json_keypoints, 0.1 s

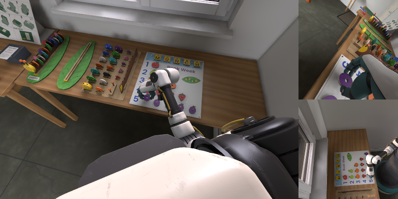R 438 -159 807, 0 0 -100, 54 84 0, 31, tips 15 22 124, 24 69 126, 6 69 125, -10 43 56, -22 41 51. Base. Camera 57 -27 1497, 46 -18 -87, -36 -93 0
{"arm": {"points": [438.3, -159.4, 927.0, 423.9, -180.6, 807.0, 451.7, -137.7, 806.9], "thumb": [15.2, 22.5, 124.0], "index": [24.4, 68.6, 125.7], "middle": [5.8, 68.8, 124.7], "ring": [-10.3, 43.1, 55.9], "little": [-22.1, 41.5, 51.0]}, "base": [0.0, 0.0, 0.000]}

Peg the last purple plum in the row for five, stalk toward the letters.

{"arm": {"points": [439.9, -148.7, 920.6, 429.5, -163.8, 800.6, 449.4, -133.1, 800.6], "thumb": [16.3, 38.4, 120.1], "index": [23.0, 59.2, 123.5], "middle": [5.7, 62.5, 122.6], "ring": [-10.7, 42.6, 55.6], "little": [-21.4, 40.6, 51.8]}}
